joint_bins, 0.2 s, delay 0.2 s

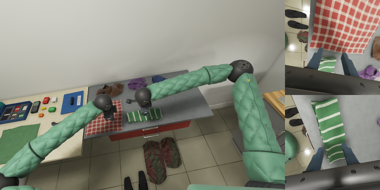R joints 106 26 -99 115 -92 84 6, 676 41 872, 24 -4 -97, 96 -13 24, 48. L joints 99 58 -92 121 -95 84 146, 706 245 872, 25 -4 -97, 96 -12 25, 48. Torso joints 456. Base. Camera 145 149 1645, 64 -13 -75, -28 -96 -7

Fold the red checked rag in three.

126 117 130 108 136 130 119 119 129 129 126 113 135 131 112 119 129 128 128 128
